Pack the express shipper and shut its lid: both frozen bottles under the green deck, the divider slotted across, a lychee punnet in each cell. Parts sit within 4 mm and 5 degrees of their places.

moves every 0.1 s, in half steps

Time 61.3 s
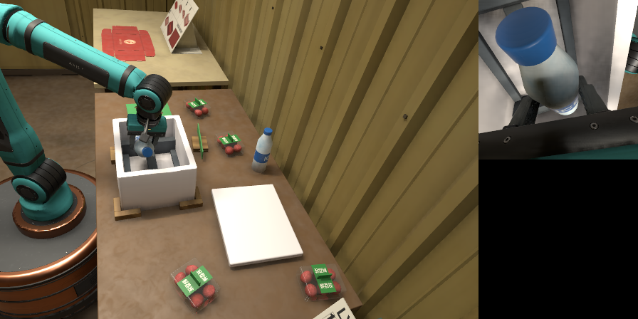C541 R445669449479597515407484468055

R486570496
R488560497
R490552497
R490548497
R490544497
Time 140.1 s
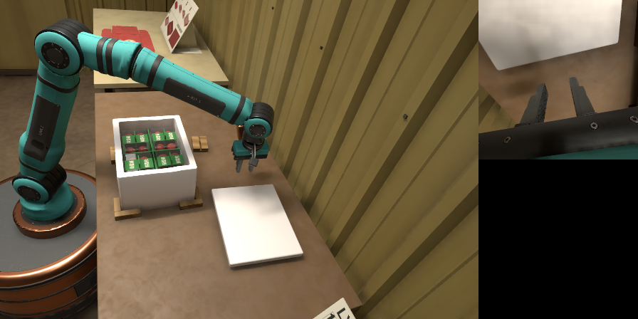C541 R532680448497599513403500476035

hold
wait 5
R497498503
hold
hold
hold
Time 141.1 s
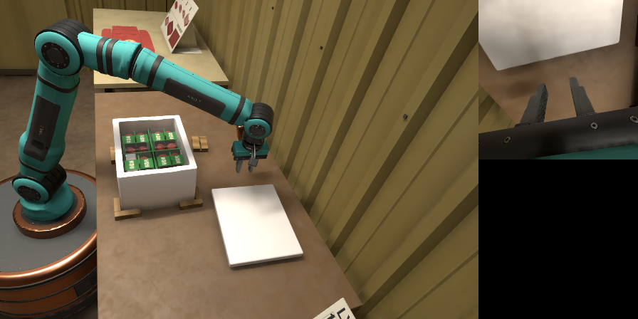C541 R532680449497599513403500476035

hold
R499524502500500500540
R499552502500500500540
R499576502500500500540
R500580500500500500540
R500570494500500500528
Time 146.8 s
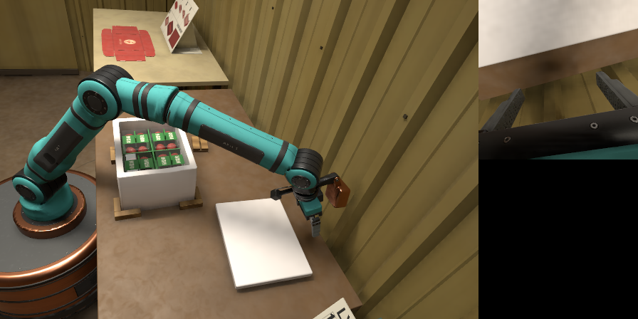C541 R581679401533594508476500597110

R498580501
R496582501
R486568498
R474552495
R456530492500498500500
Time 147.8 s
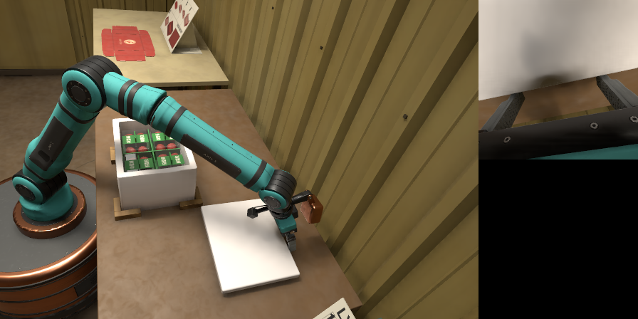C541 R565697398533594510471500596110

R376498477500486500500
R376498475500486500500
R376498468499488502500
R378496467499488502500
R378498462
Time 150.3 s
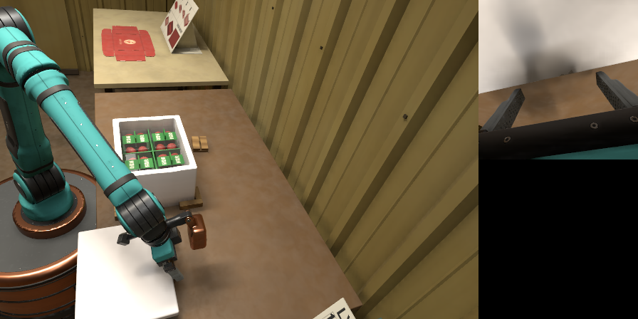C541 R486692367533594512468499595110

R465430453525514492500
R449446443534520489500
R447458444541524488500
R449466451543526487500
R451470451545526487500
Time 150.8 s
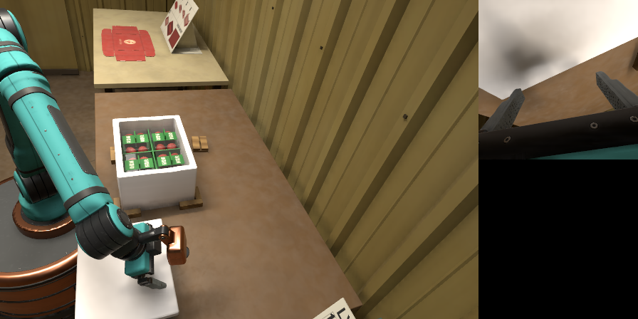C541 R477683357542586528481478596110

R451472451545526487500
R451472451545526487500
R451474451545526487500
R451474451545526487500
R451474451545526487500
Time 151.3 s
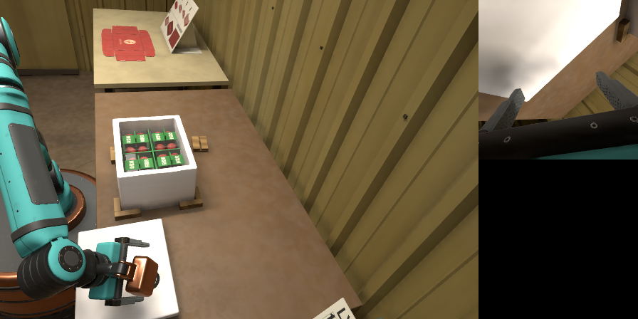C541 R468678348555571543495451587110

R450474449545526487500
R450474449545526487500
R450476449545526487500
R450474449545526487500
R450476447543526487500
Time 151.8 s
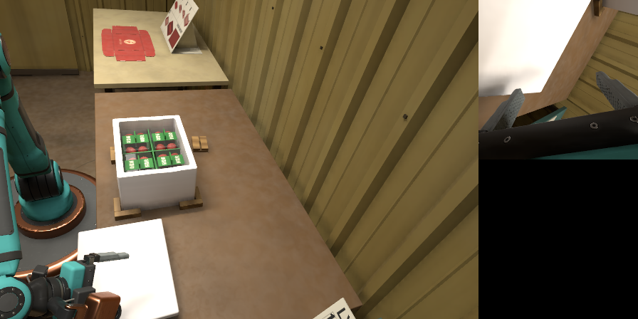C541 R458674338569551551504427569110

R451478445543526487500
R449478445545526487500
R449478445545526485500
R449480445545526485500
R449482443545528487500
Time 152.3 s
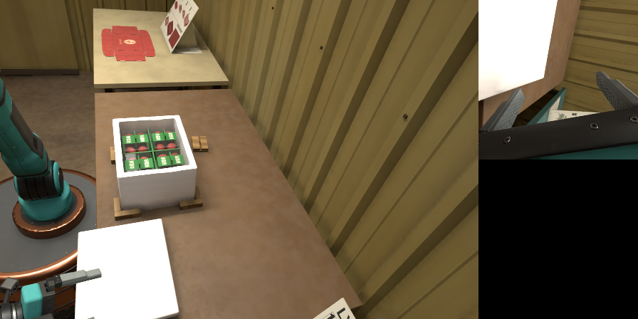C541 R449670327582529549506410543110

R447482442545526487500
R447484442545526487500
R446490440545526487500
R443498437543526487500
R441508434541526486500
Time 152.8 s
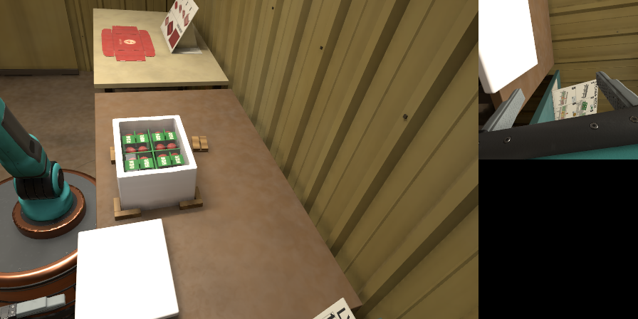C541 R439668315592509539504401513110

R445526442534520489500
R457540453523514492500
R472536472514508495500
hold
hold
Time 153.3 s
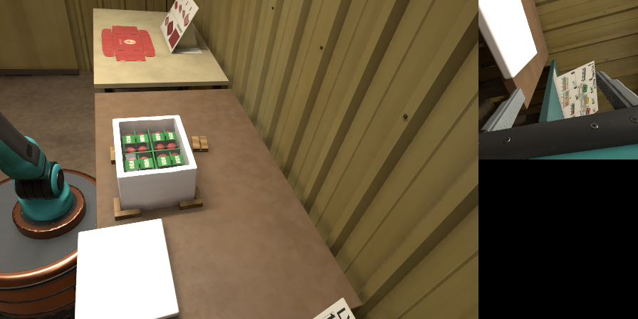C541 R432675307595500532500400500110

hold
hold
B500501500
B499508500
B498522500
R497494503 B496538500
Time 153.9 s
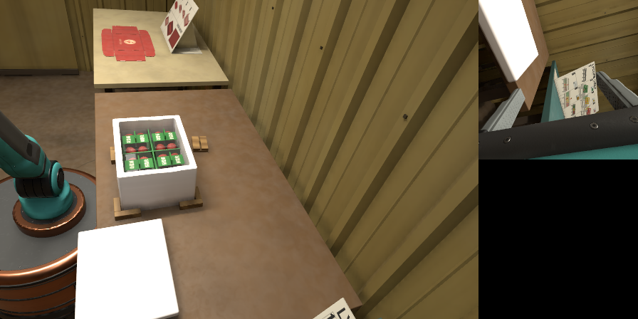C541 R432675309595500532500400499110

B495550500
B495556500
B495556500
B495552500
B496543500
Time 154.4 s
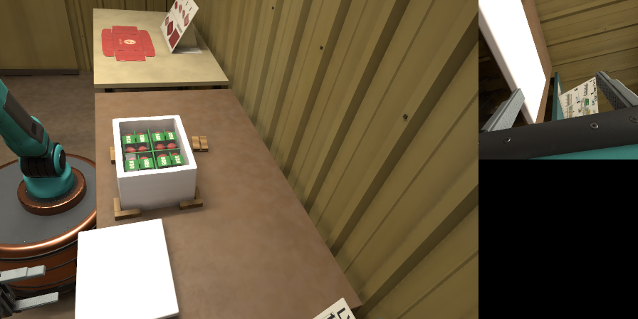C541 R422674338595500532500400500110

B497530500
B498514500
hold
hold
hold
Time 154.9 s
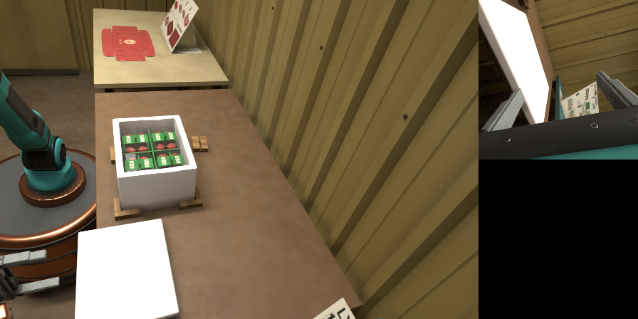C541 R419675345595500532500400499110

hold
hold
hold
R501522502500500500460
R503548505500500500460
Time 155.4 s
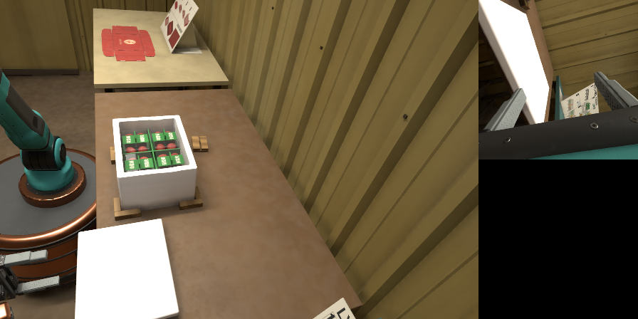C541 R419675345595500532500400500105

R509580506500500500460
R512596508500500500463
R520596510
R527582514
R535556516
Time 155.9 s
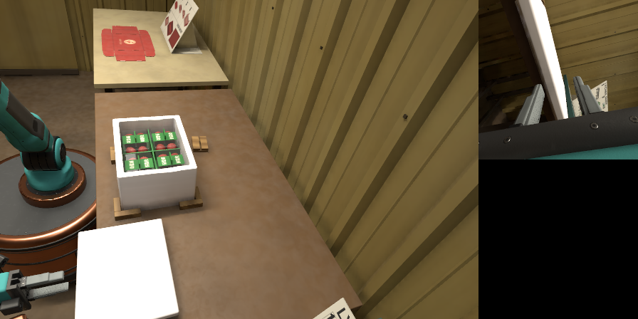C541 R422692346595500532500400499046

R541528517498500499500
R541510515
R536502514
R524498511
hold
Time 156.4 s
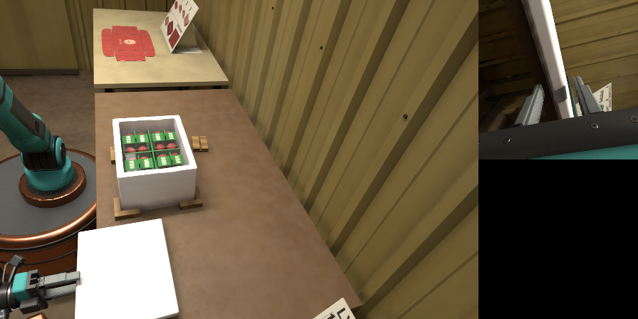C541 R430696349595500532500400500046

hold
hold
hold
R499498502500500500460
R499498502500500500460
R498498501500500500460
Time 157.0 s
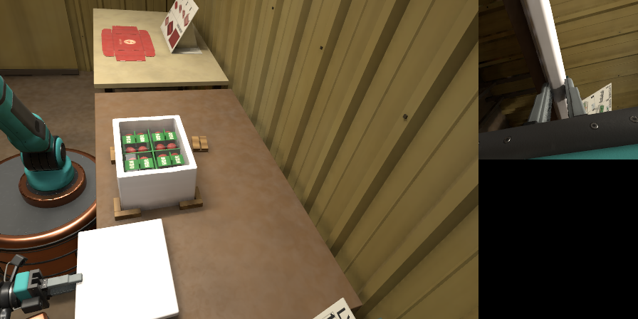C541 R431696349595500532500400500020

R498496501500500500479
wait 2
R498480501
R498452501
R499428504
R499416504
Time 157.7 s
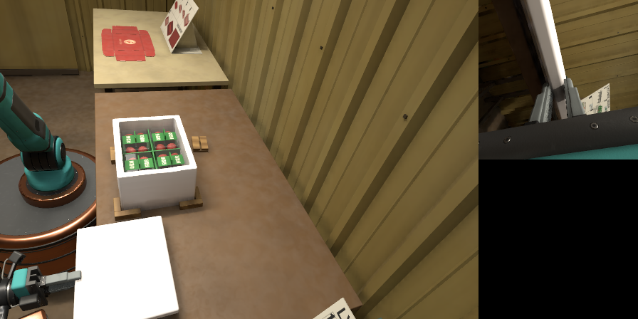C541 R431691349595500532500400500019

R498426506
R497450503
hold
hold
hold
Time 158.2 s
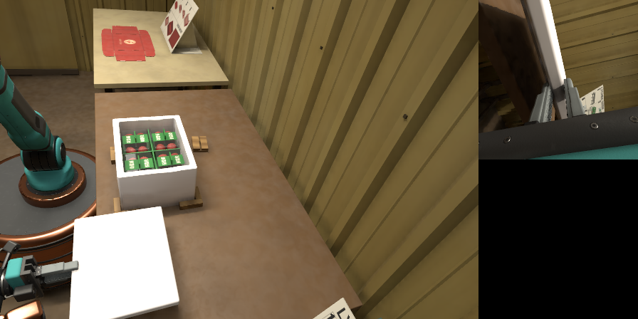C541 R431682350595500532500400500019

hold
R498462508
R498428514
R497388526
R496368538
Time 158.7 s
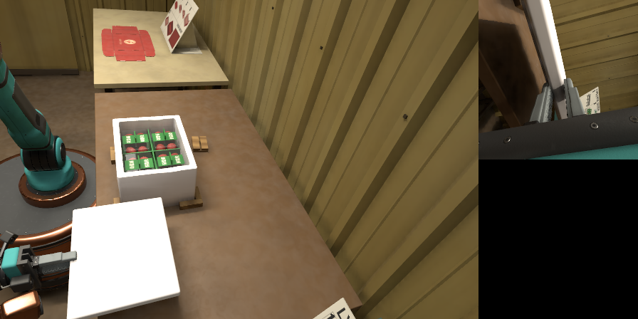C541 R431671352595500532500400500019

R494360552
R495360565500500500500
R494368581
R493376595
R490390611500500500500
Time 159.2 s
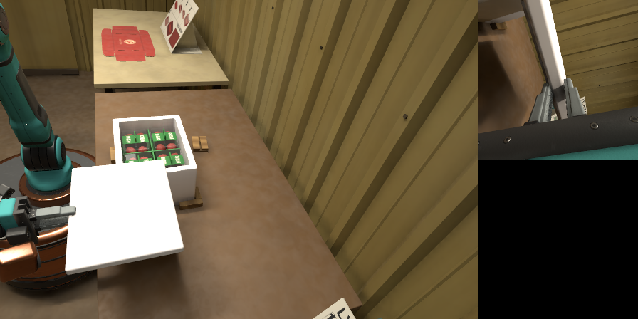C541 R430646366595501532501400500019

R490402622
R489418632498500501500
R489432640
R489452646
R490470651
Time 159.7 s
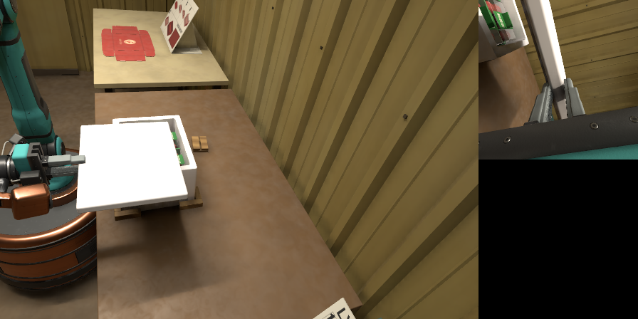C541 R429632392595502532502400501019

R489492653
R489510655
R488530650499498502500
R487546646
R489558640
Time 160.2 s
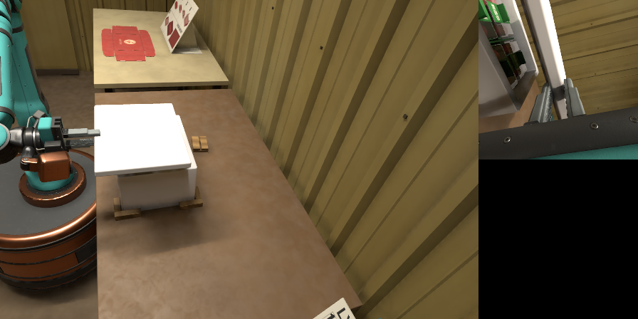C541 R427636421595502532502400501019

R489564630
R491566609
R492568583
R494560552
R496552528
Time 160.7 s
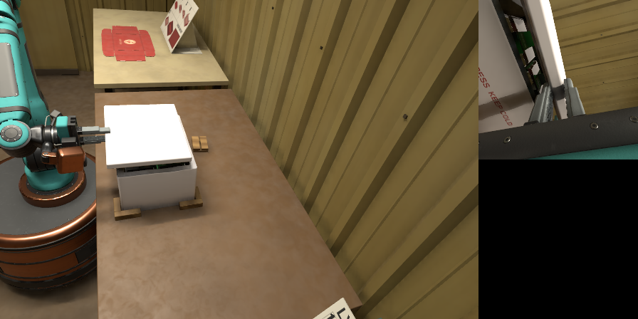C541 R426648438595502532502400501019

R497544512
R497536503
R498524501
R498512501
hold
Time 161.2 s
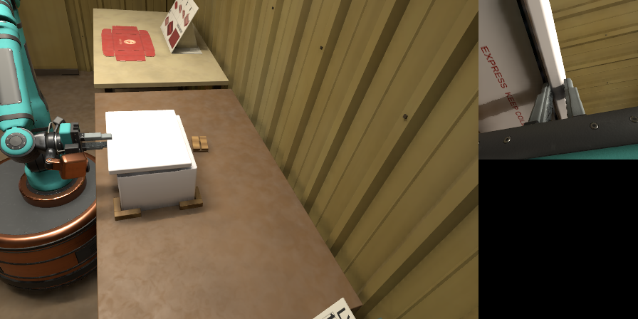C541 R426655440595503533502400501019

hold
hold
R498498499500500500527
hold
hold
hold
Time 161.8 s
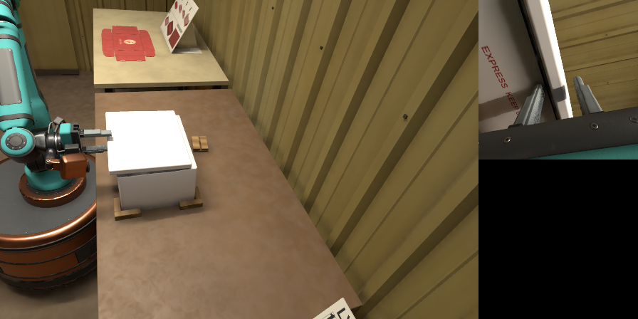C541 R426655440595503533503400501046

R496498499
R488498497
R479498494
R471496492501500498500
R467494491
R471486492501500496500
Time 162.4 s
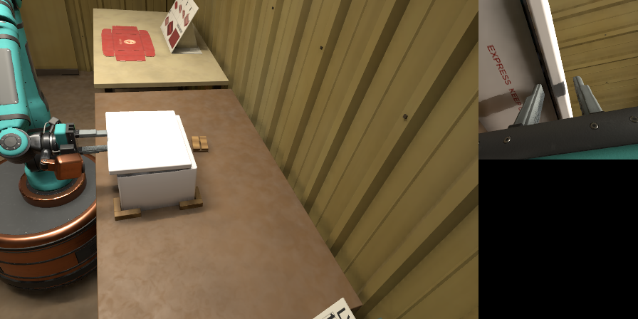C541 R424655439595503533502400501046

R479480494
R488472497501500496500
R496468501
R507472504
R516478509501500498500
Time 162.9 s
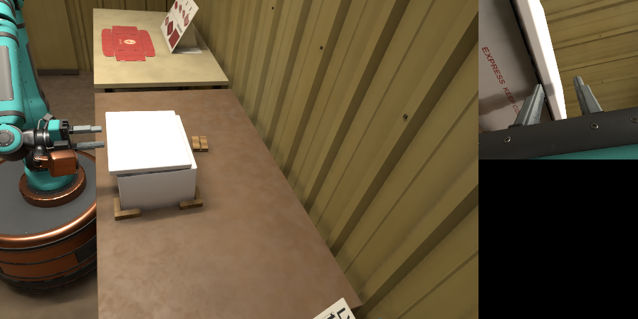C541 R421651438595501532500400501046

R522488510
R525494509
R523496508
R521498508
R513498506
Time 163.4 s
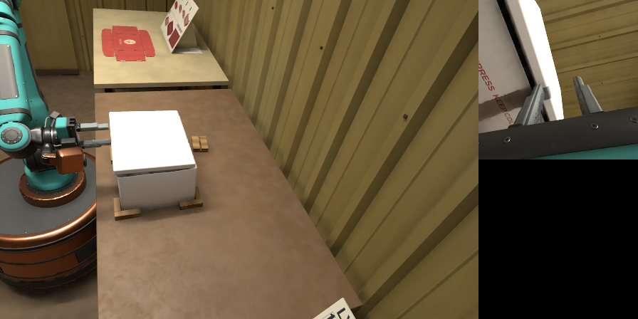C541 R426649440595500533500400500046

hold
hold
hold
hold
R490476497498500506500
R488458497496500514500
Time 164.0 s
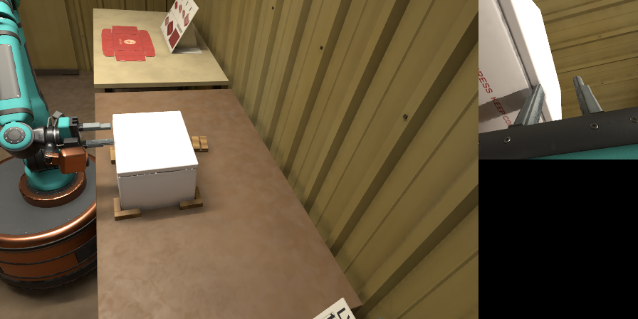C541 R427649440595501533500400500046

R499448502491500525500
R518454509489500534500
R539468515485500541500
R551482518484500543500
R557490520484502545500
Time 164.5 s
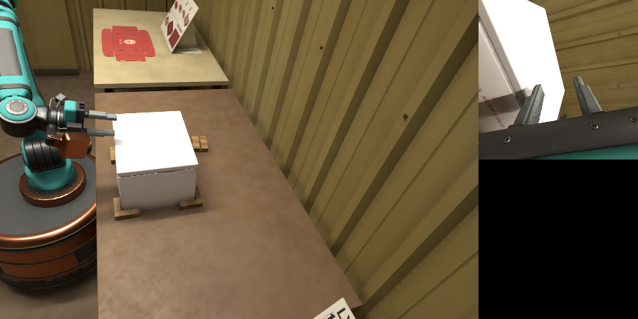C541 R431642442592523532522403507046

R559496520484502545500
R561500521484502545500
R565504522484500543500
R568508523487500532500
R568514525
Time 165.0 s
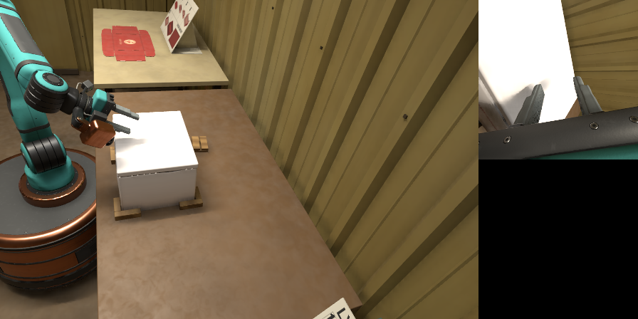C541 R444642446581552528550415517046

R554522521495500509500
R538528514
R519528507
R507526504
hold
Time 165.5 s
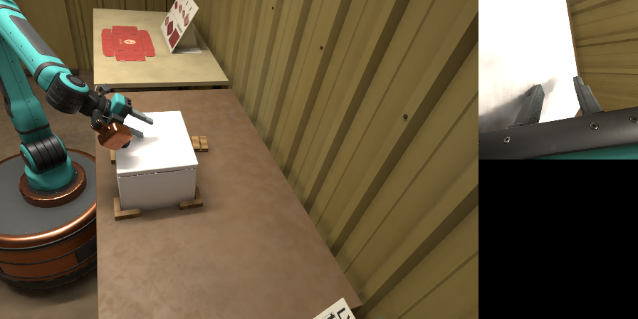C541 R451648448578556527553417518046

hold
R498502499
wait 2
R498472499
R496442499
R486404496
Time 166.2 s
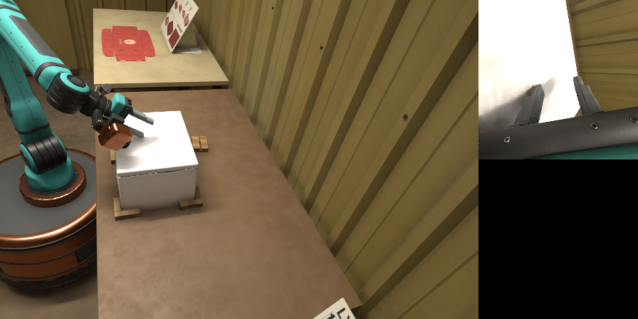C541 R452646448578556527553417518046

R475382493
R456376486
R443382482
R439402481
R448424484
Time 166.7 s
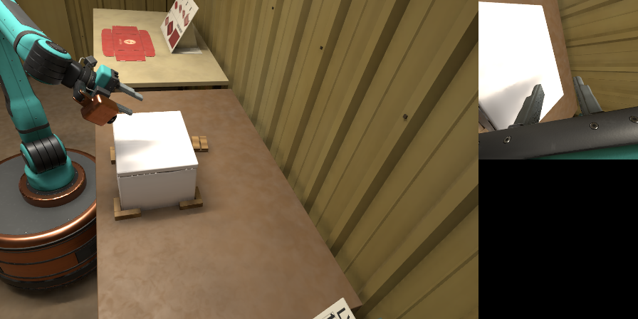C541 R444624446578556527553417518046

R464450488
hold
R490488497
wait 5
R496500499
hold
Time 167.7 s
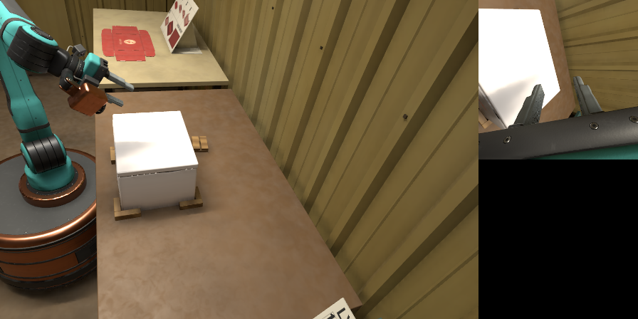C541 R440618445578556527553417518046

hold
R498498499
hold
hold
hold
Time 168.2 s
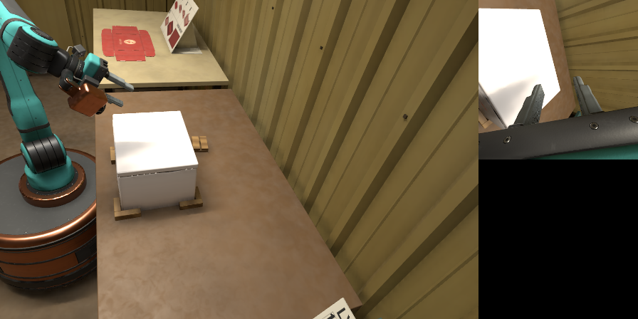C541 R440618444578556527553417518046

hold
hold
hold
hold
hold
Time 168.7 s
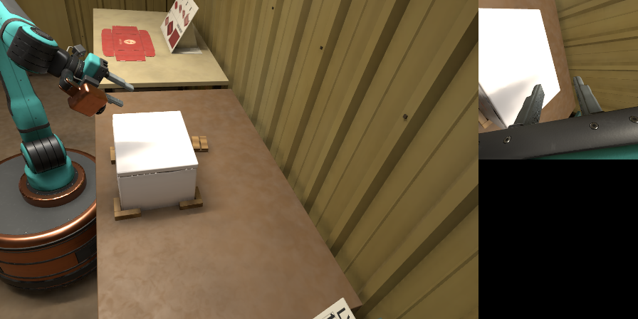C541 R440618444578556527553417518046

done
